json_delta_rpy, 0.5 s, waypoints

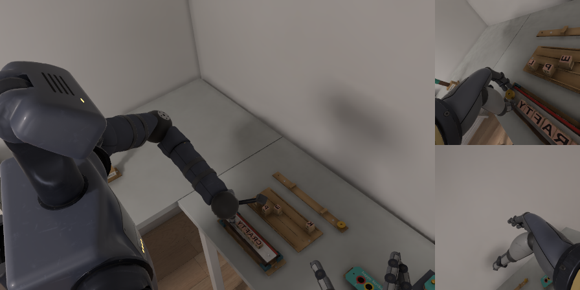R 418 -277 1305, 50 87 3, 85 -50 20, 96, tips 15 -12 123, 21 106 124, 4 106 125, -13 107 122, -28 104 102. L 407 229 866, 2 5 -100, -31 -95 -5, 30, tips 15 -24 124, 24 -70 125, 7 -70 125, -10 -40 66, -22 -39 60. Camera 145 -516 1878, 24 70 -67, 90 -42 -12

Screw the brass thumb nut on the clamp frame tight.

{"right": {"position": {"x": -0.1, "y": -0.1, "z": 0.0}}, "left": {"position": {"x": 0.2, "y": 0.0, "z": 0.1}, "grip": 0.19, "thumb": {"thumb_x": 0.1, "thumb_y": -5.0, "thumb_z": 1.0}, "index": {"index_x": 0.0, "index_y": 7.8, "index_z": 1.0}, "middle": {"middle_x": 0.0, "middle_y": 5.4, "middle_z": 0.1}, "ring": {"ring_x": -0.1, "ring_y": 0.4, "ring_z": -0.5}, "little": {"little_x": 0.1, "little_y": -0.1, "little_z": 0.5}}}
